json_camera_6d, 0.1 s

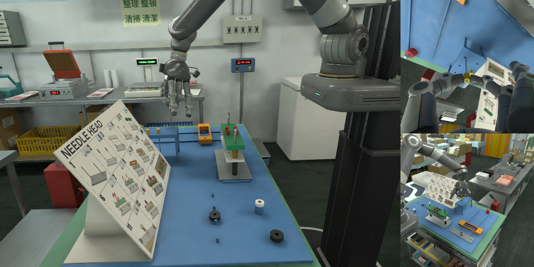R -115 -105 979, -19 95 24, 48 30 -83, 9, tips 0 -18 158, 30 100 174, 0 14 160, -30 107 171. Base. Camera 458, -3 -94 -35
{"arm": {"position": [-0.115, -0.105, 0.979], "rotation": [0.857, 0.041, 0.513, 0.480, 0.298, -0.825], "gripper": 0.009, "thumb": [0.000, -0.018, 0.158], "index": [0.030, 0.100, 0.174], "middle": [0.000, 0.014, 0.160], "ring": [-0.030, 0.107, 0.171]}, "base": [0.000, 0.000, 0.000]}

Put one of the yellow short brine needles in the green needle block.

{"arm": {"position": [-0.073, -0.112, 0.964], "rotation": [0.728, -0.025, 0.685, 0.670, 0.242, -0.702], "gripper": 0.000, "thumb": [0.000, -0.015, 0.157], "index": [0.030, 0.100, 0.173], "middle": [0.000, 0.010, 0.158], "ring": [-0.030, 0.112, 0.168]}, "base": [0.000, 0.000, 0.000]}
